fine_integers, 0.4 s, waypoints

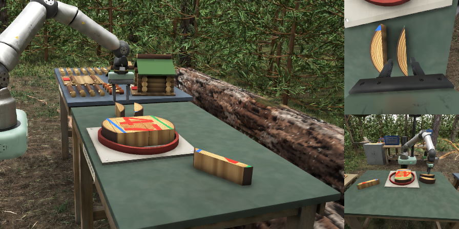R 541 292 98, 0 -1 -100, -100 9 0, 49. Base. Camera 170 -1289 497, 35 89 -28, 93 -36 4
54094,29236,9770,21135,-23182,44,4867,0,0,0

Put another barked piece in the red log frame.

54164,29362,6891,21148,-23171,41,4867,-1,1,0
